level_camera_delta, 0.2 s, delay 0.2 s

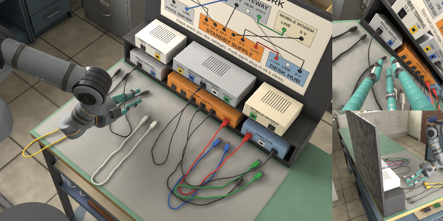R -70 1215 982, 64 34 69, 23 -94 25, 28. Base. Camera 1257, 3 80 60, 100 -4 0

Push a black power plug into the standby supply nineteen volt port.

R505500508500508500500
